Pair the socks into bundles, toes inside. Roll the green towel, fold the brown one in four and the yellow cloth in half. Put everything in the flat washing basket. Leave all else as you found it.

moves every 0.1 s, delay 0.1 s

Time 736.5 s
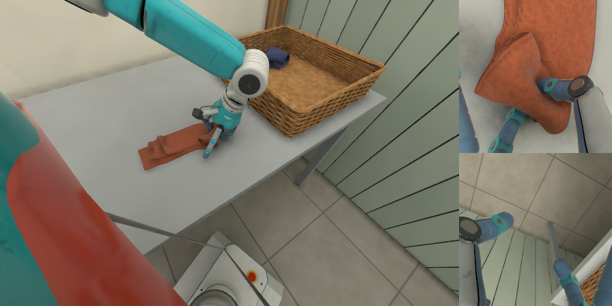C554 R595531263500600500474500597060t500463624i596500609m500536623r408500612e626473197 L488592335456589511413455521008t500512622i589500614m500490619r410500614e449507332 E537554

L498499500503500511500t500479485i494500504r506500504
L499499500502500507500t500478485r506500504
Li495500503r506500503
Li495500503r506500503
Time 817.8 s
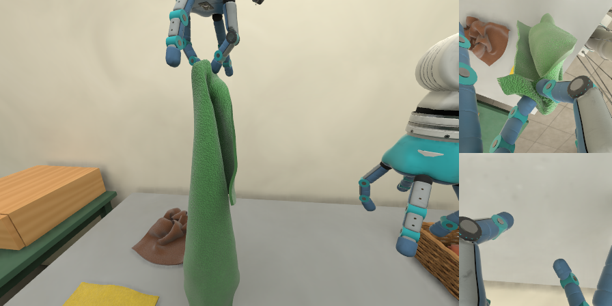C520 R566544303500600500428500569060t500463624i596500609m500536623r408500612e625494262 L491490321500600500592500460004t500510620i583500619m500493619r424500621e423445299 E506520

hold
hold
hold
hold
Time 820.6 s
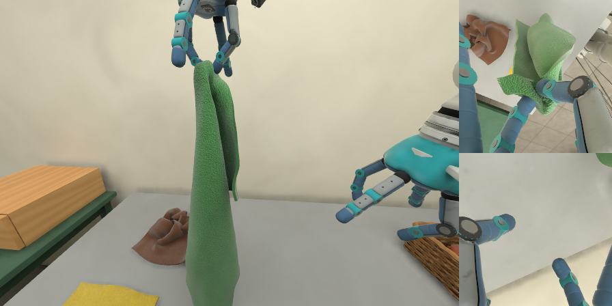C520 R557544304479595521475474593056t500466623i596500609m500535623r408500613e629501254 L492490323500600500593500464004t500510620i583500619m500493619r424500621e424446299 E506520

R490499499505516508500 L500498502
R489499499505516508500 L501498502500499500500
R489499499505516508500t500504500i498500501m500494499r499500499 L501498502500499500500
R489499499505516508500t500501500i501500500m500499500r499500499 L500499502500498500500
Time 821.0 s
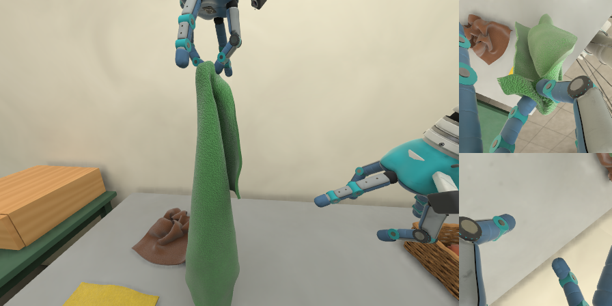C520 R553544305475591532498466594055t500466623i596500609m500534623r405500609e629505252 L492490324500600500594500465004t500510620i583500619m500493619r424500621e425446299 E506520

R488499499505516508500t500503500i500500501m500495499 L500499502
R487499499505515508500t500499500i501500499m500501500r498500498 L500498503500499500500
R488499499505515507500 L501498503500499500500
R488499499505516507500t500500501i500500499 L501498502500498500500
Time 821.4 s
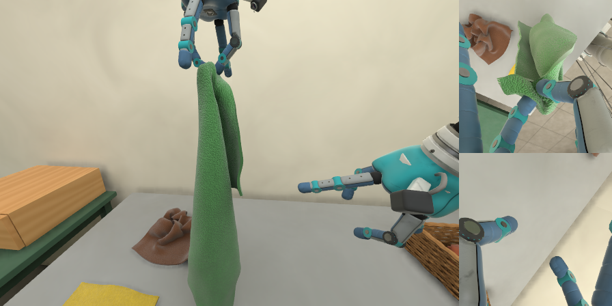C520 R547544305474585546527461588051t500467623i594500610m500531623r406500610e626514250 L492490326500600500595500467004t500510620i583500619m500493619r424500621e426446299 E506520

R487499499505516508500i503500497r497500497 L501499502
R487499499506516508500t500501500i503500497m500500501r498500498 L500499503
R487499499505516508500i502500498r497500497 L500499503500499500500
R487499499505515508500t500501499i503500497r498500498 L501498503500498500500
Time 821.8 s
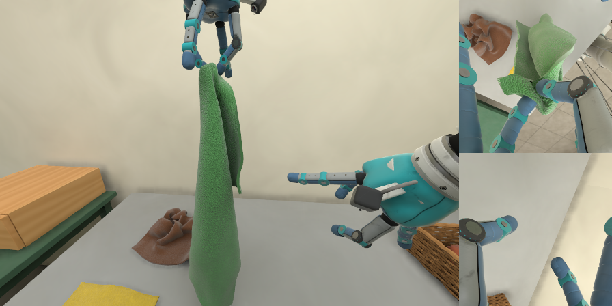C520 R542544305476578558552460575051t500468623i593500611m500532623r406500610e619523249 L492490328500600500595500469004t500510620i583500619m500493619r424500621e427446299 E506520

R487500499506511510500m500499500r497500497 L501498503501498500500
R487500498507508513500t500501500m500498499r498500498 L501498503501498500500
R486500498508506514500i503500497m500499500r497500497e494518481 L501498503500498500500
R485500497508505514500t500499500i504500497m500498499r498500498e493518480 L501498503500498500500
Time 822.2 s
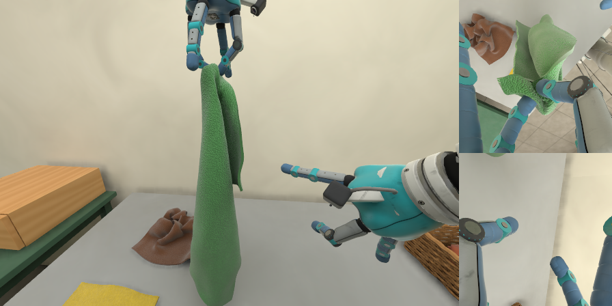C520 R536544306472567568569464563048t500469623i593500612m500531623r406500611e614532243 L493490330500600500596500472004t500510620i583500619m500493619r424500621e428446299 E506520

R484501497508505514500t500503499i503500498m500493498r499500499e490520478 L501499504500497500500
R484501497508506514500t500501500i504500497m500499500r498500498 L501499504
R484501496508506514500t500504499i502500498m500495499r498500498 L501498504500498500500
R484500495508505514500t500499501m500502501r497500497 L501498504500498500500
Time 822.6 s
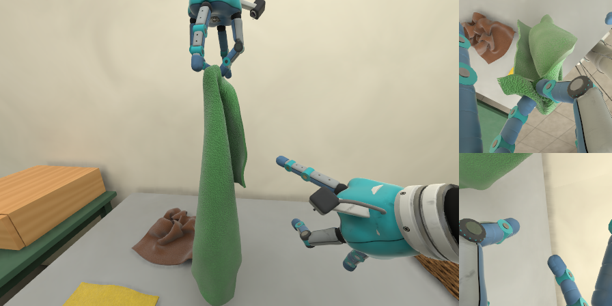C520 R529544305466552578581474553043t500471622i595500610m500528622r407500611e609541233 L494490332500600500597500475004t500510620i583500619m500493619r424500621e430447299 E506520

R483501495508505515500t500499501i502500498 L501498505500498500500
R482501495508506515500i502500498m500501501 L501498505500498500500
R482501495508506514500t500501500i503500497m500501500 L501498505501498500500
R482501495508505514500i502500498m500499500e475516471 L501498505501498500500
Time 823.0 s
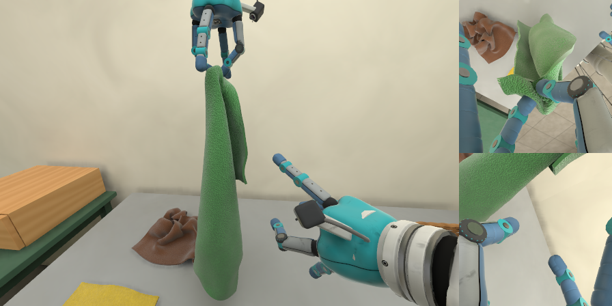C520 R523544304463537585588486545045t500470623i594500610m500529623r407500611e602548223 L494490334500600500597500477004t500510620i583500619m500493619r424500621e431447300 E506520

R481501495508505514500i503500497m500501500e472514471 L501498506500497500500
R482501495507505513500i502500498m500501500e469512470 L501499505
R489500497504503508500e479507480 L500499503
R496499498502501503500e493502493 L500499500
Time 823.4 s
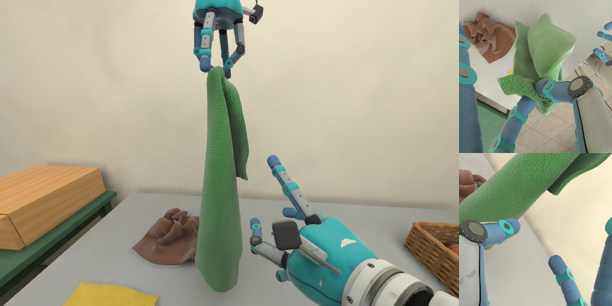C520 R515545302464521591593499537044t500471623i594500611m500529623r407500611e589554211 L494490337500600500598500480004t500510620i583500619m500493619r424500621e433447300 E506520

hold
Ri502500498m500499500
hold
hold
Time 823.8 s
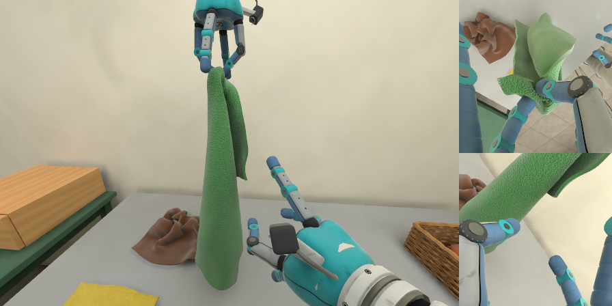C520 R515545302464520591593500537044t500471623i593500612m500529623r407500611e588555209 L494490337500600500598500480004t500510620i583500619m500493619r424500621e433447300 E506520

Ri502500498
hold
Ri502500498
Ri502500498
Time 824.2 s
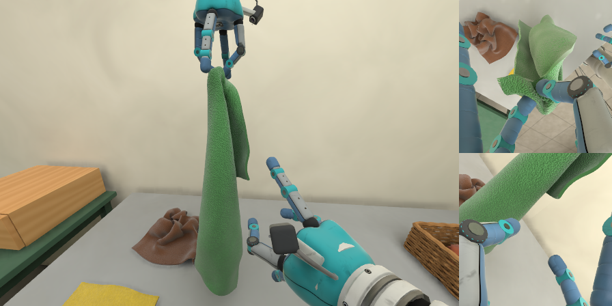C520 R515545302464520591593500537044t500471623i592500613m500528623r407500611e588555209 L494490337500600500598500480004t500510620i583500619m500493619r424500621e433447300 E506520

Ri502500498
R500499499
L500498499500499500500
Ri504500497
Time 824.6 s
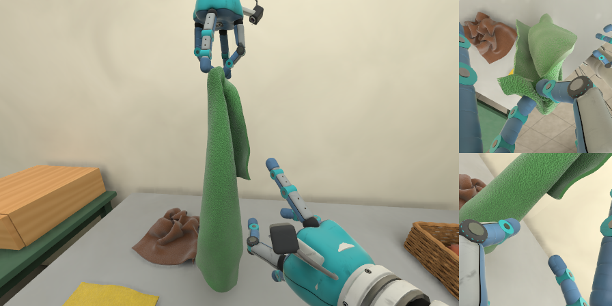C520 R515545302464520591593500537044t500471623i590500614m500528623r407500611e588555209 L494490337500600500598500480004t500510620i583500619m500493619r424500621e433447300 E506520

hold
hold
Ri503500497
Ri503500497
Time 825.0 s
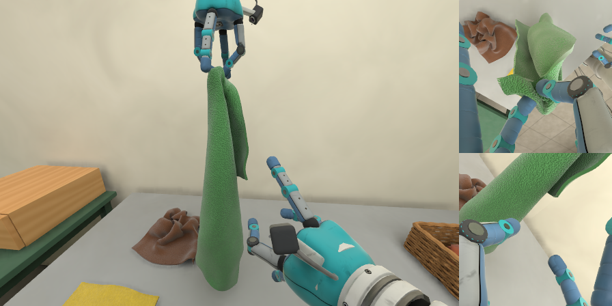C520 R515545302464520591593500537044t500471623i593500611m500528623r407500611e588555209 L494490337500600500598500480004t500510620i583500619m500493619r424500621e433447300 E506520

Ri503500497
hold
hold
hold
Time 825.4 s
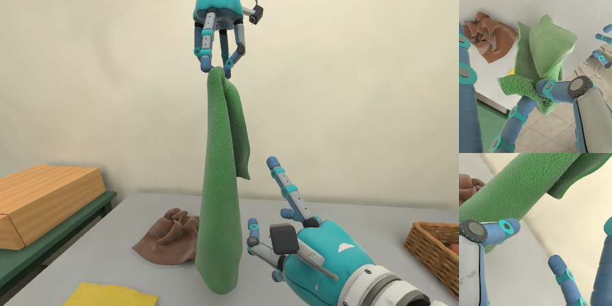C520 R515545302464520591593500537044t500471623i593500611m500528623r407500611e588555209 L494490337500600500598500480004t500510620i583500619m500493619r424500621e433447300 E506520

hold
hold
hold
hold
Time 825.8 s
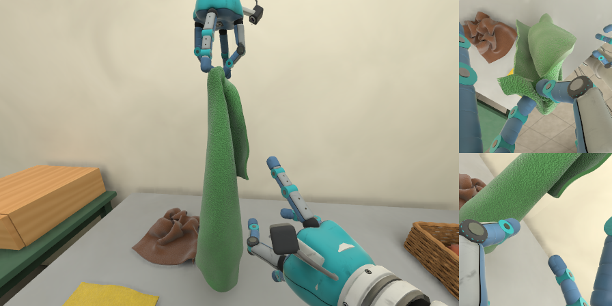C520 R515545302464520591593500537044t500471623i593500611m500528623r407500611e588555209 L494490337500600500598500480004t500510620i583500619m500493619r424500621e433447300 E506520

hold
hold
R494490506502502501500t500502499i503500497m500497499
R489481512505503502500t500507498i502500498m500490497r498500498
R488479514507504502500t500501500i503500497m500499500r497500497
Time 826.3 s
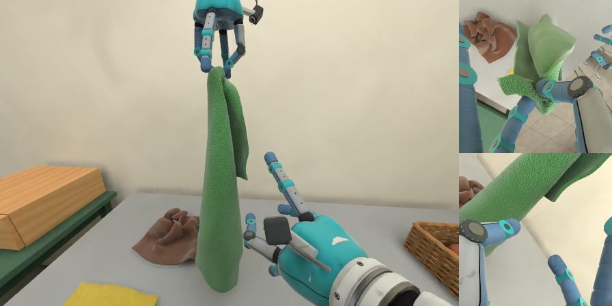C520 R513541305466516593594500535038t500474622i593500612m500525622r407500612e583556211 L494490337500600500598500480004t500510620i583500619m500493619r424500621e433447300 E506520

R489481513507504502500t500507498i502500498m500490497r498500498
R492486512506504502500t500500501i504500496m500500502r496500496
R494490512506503502500t500502501m500499501e485501505
R497494512504502501500t500502500i504500497m500497500r496500497e492500508
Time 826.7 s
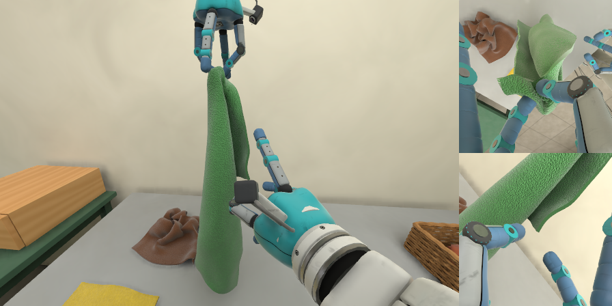C520 R509535311471506595596500529032t500477622i592500612m500522622r408500612e574557213 L494490337500600500598500480004t500510620i583500619m500493619r424500621e433447300 E506520

R499497512t500512495i501500499m500483492r499500499e497499510
R500498511t500501500i503500497m500498500r497500497e499499511
R500498511t500505498i500500499m500493497r500500499e499499511
R500498511t500495503i503500498m500510504r497500498e499499511
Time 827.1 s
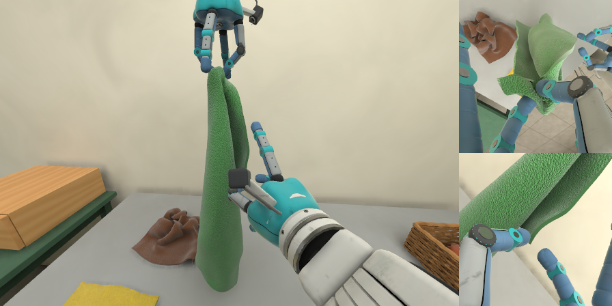C520 R509534316471505596596500529018t500482621i594500610m500514620r406500610e574556217 L494490337500600500598500480004t500510620i583500619m500493619r424500621e433447300 E506520

R500499511t500496502m500508503e499499510
R500499511e499498510
R500499511e500498510
R501498511e500498510
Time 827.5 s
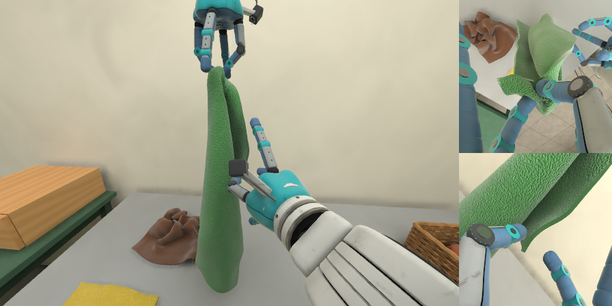C520 R509535321471505596596500529029t500479623i596500608m500521623r404500608e573556222 L494490337500600500598500480004t500510620i583500619m500493619r424500621e433447300 E506520

R501498509e500499509
R500499505e500499505
Re500499502
hold
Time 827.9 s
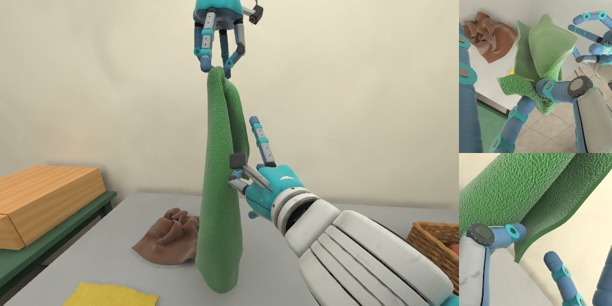C520 R509534324471505596596500529030t500478623i596500608m500522623r404500608e573555225 L494490337500600500598500480004t500510620i583500619m500493619r424500621e433447300 E506520

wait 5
R500498499
hold
Rt500501500m500499500
R500499500t500506498i498500502m500492497r502500502
R499499501t500504500i499500500m500496500r501500500
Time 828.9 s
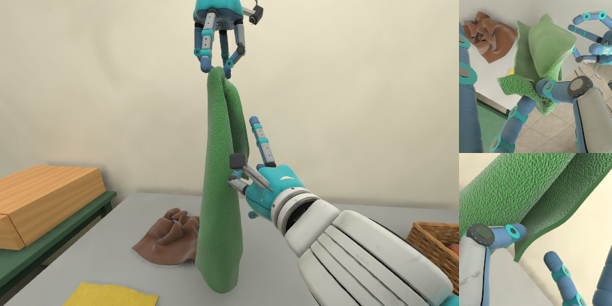C520 R509534324471505596596500529026t500480622i596500609m500520622r404500609e573555225 L494490337500600500598500480004t500510620i583500619m500493619r424500621e433447300 E506520

Rt500504501m500497501
R499498501t500502501i500500499m500499501r500500499
R499499501t500504501m500496501
R499499501t500505498i503500498m500492497r497500498
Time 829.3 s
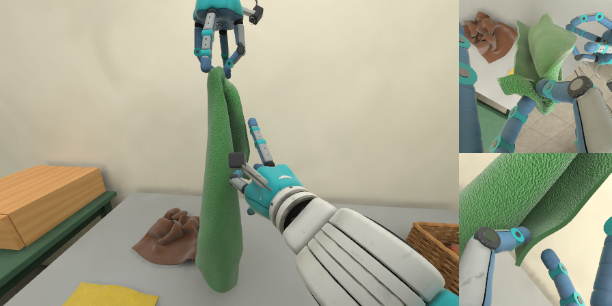C520 R508535325471505596596500529018t500484623i593500612m500516623r407500612e573555226 L494490337500600500598500480004t500510620i583500619m500493619r424500621e433447300 E506520

Rt500502500i504500497m500499500r496500497
Rt500504498m500496498
Rt500510495i499500500m500486493r501500500
Rt500500501i501500499m500500501r499500499
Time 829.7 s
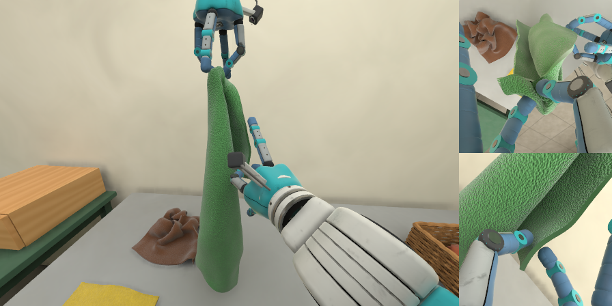C520 R508535326471505596596500529005t500491621i595500610m500509620r406500610e573555226 L494490337500600500598500480004t500510620i583500619m500493619r424500621e433447300 E506520

Rt500504498i500500499m500494497r500500499
Rt500509495i499500501m500488492r501500501
Rt500509495i496500503m500488493r504500503
Rt500511493i495500503m500484490r504500503
Rt500516490i495500503m500478484r504500503
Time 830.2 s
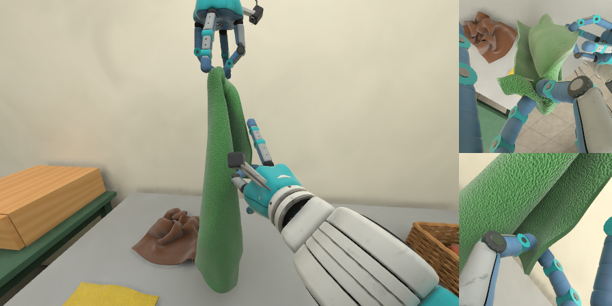C520 R508534326471505596596500529002t500492621i590500614m500508620r410500614e573555226 L494490337500600500598500480004t500510620i583500619m500493619r424500621e433447300 E506520

Rt500519487i494500504m500474480r505500504
Rt500519486i494500503m500474479r505500503
Ri494500503m500473478r503500502
Rt500519486i494500503
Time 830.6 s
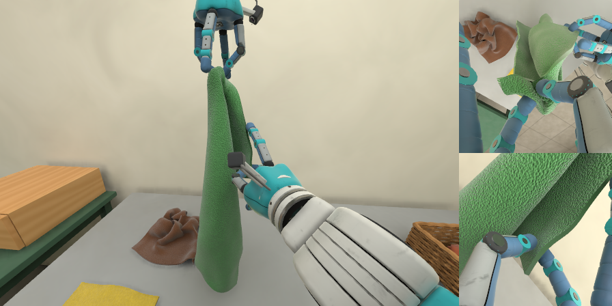C520 R508534326471505596596500529002t500493621i583500618m500508620r416500618e573555226 L494490337500600500598500480004t500510620i583500619m500493619r424500621e433447300 E506520

Ri495500503
hold
Ri496500502
hold
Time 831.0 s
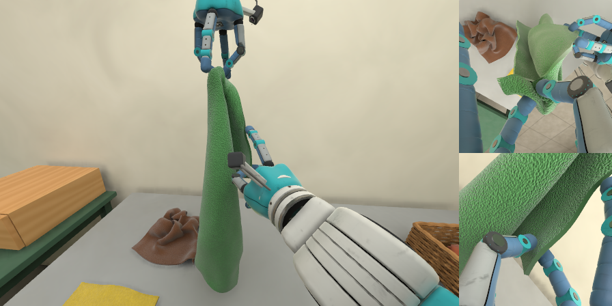C520 R508535326471505596596500529002t500493621i576500622m500508620r418500619e573555226 L494490337500600500598500480004t500510620i583500619m500493619r424500621e433447300 E506520

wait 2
R505498500498499494500 L498501500500501500500
R510497501497499487500 L496503501
R511496501496499484500 L495504502500501500500
R511495502495498484500e522489524 L495505502500501500500
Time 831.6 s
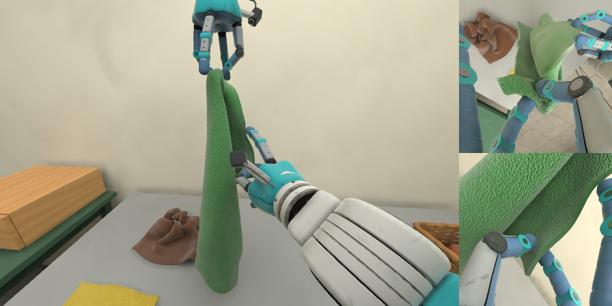C520 R511534326471511595595489530002t500493621i575500622m500508620r418500619e579553231 L493491337500600500598500479004t500510620i583500619m500493619r424500621e432448300 E506520

R511494502495498484500e522487525 L495505501500501500500
R511494503496498485500e518487523 L496504501500501500500
R511494503496498485500e515487522 L496504501500501500500
R511493503496499484500e513486523 L496504501500501500500
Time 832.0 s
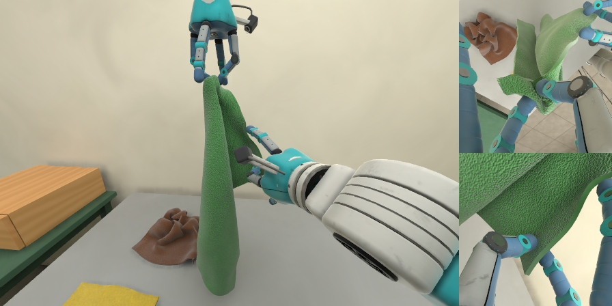C520 R516533327473524593589469534001t500493621i575500622m500508620r417500619e587547242 L492494338500600500597500477004t500510620i583500619m500493619r424500621e430450300 E506520

R511492503496499484500 L497504502500501500500
R511492504495498485500 L497504502500501500500
R511491505495498485500 L498504502500502500500
R511491505496499485500 L498504502
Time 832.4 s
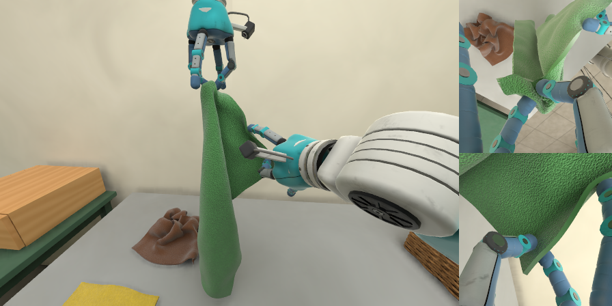C520 R521530329477536591579452539001t500493621i575500622m500507620r417500619e591541251 L490496340500600500597500475004t500510620i583500619m500493619r424500621e430451301 E506520

R511491505496499484500 L498504502500501500500
R511490505495498484500e508480522 L498504501500501500500
R511489505495497485500e510478521 L499504501
R511489506495495486500 L500504502500501500500
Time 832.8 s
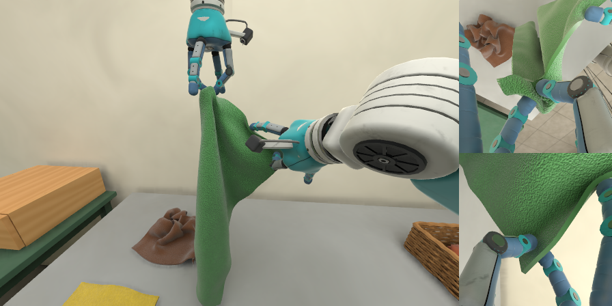C520 R525528331484545588566439543001t500493621i575500622m500507620r417500619e594535258 L490498341500600500596500474004t500510620i583500619m500493619r424500621e430452301 E506520

R511487507494495486500 L500504502500502500500
R512486507494495485500 L499504502
R511484508494494485500 L499504502501501500500
R511483509494494486500 L499504503501501500500
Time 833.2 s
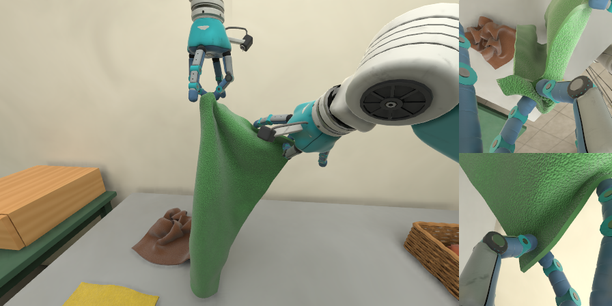C520 R530523334489555583548430553001t500493621i575500622m500507620r417500619e597525266 L490501342500600500596500472004t500510620i583500619m500493619r424500621e430454302 E506520

R512481509494495486500 L500504503500501500500
R512480509494495485500 L500504503500501500500
R512479510494495485500 L499503502
R512478511494495485500e503468515 L499503502500501500500
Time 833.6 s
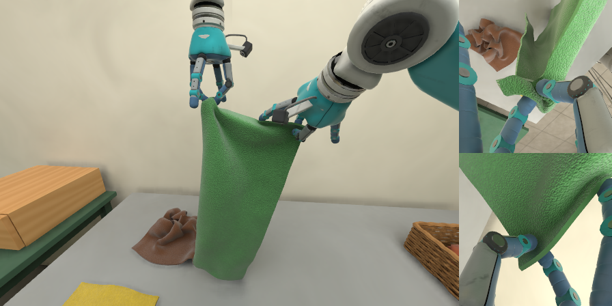C520 R535516339495564577527427562001t500493621i575500622m500507620r417500619e598513273 L490504344500600500595500470004t500510620i583500619m500493619r424500621e431456302 E506520

R512477511494495486500 L499504503t500481487
R512479511495495487500 L499504503500501501500
R508486507497497491500 L498502502500501501500
Lt500480486m500525480
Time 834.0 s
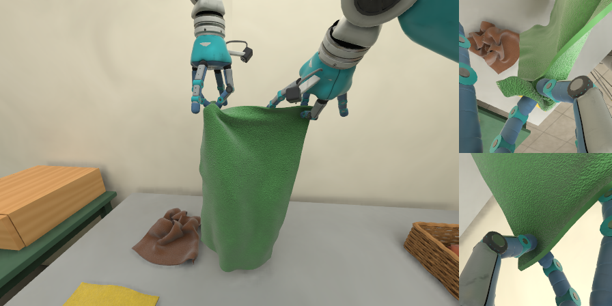C520 R540507344503570571505429570001t500493621i575500622m500507620r417500619e598499280 L490506346500600500595500469005t500511621i583500619m500493619r424500621e432457302 E506520

hold
R503499499 Lt500479486
hold
hold
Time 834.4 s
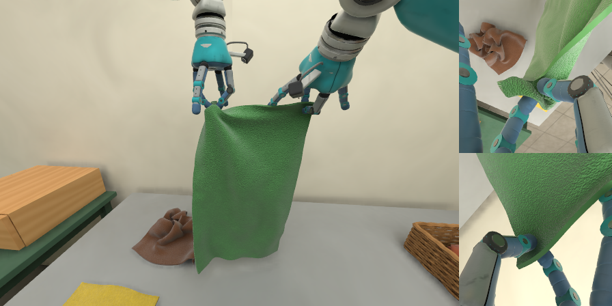C520 R540506344504571570504429571001t500493621i576500622m500507620r417500619e598499280 L490506346501600500595499469005t500512621i583500619m500494620r424500621e432457302 E506520

L496499499t500478485m500525479
R503499499
hold
hold
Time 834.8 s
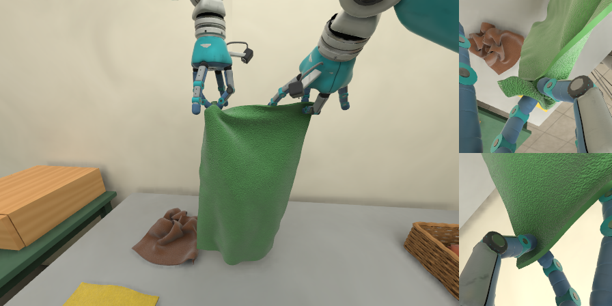C520 R540506344504571570504429571001t500493621i576500622m500507620r417500619e598499280 L490506346501600500595499469004t500512622i583500619m500494620r424500621e432457302 E506520

hold
hold
hold
hold
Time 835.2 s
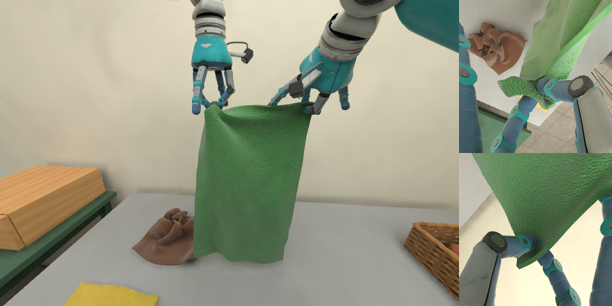C520 R540506344504571570504429571001t500493621i576500622m500507620r417500619e598499280 L490506346501600500595499469004t500512622i583500619m500494620r424500621e432457302 E506520

hold
hold
hold
hold
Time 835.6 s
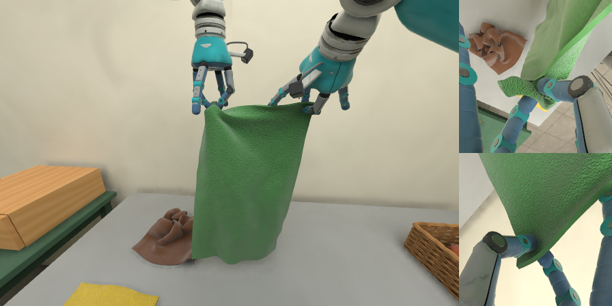C520 R540506344504571570504429571001t500493621i576500622m500507620r417500619e598499280 L490506346501600500595499469004t500512622i583500619m500494620r424500621e432457302 E506520

hold
hold
hold
hold
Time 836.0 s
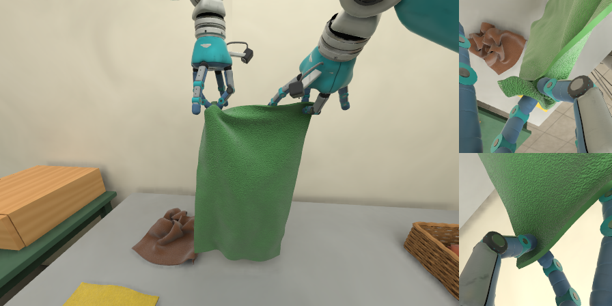C520 R540506344504571570504429571001t500493621i576500622m500507620r417500619e598499280 L490506346501600500595499469004t500512622i583500619m500494620r424500621e432457302 E506520

hold
hold
hold
hold
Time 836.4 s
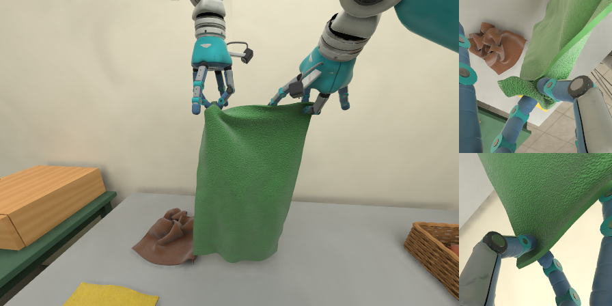C520 R540506344504571570504429571001t500493621i576500622m500507620r417500619e598499280 L490506346501600500595499469004t500512622i583500619m500494620r424500621e432457302 E506520

hold
hold
E499503
E497519
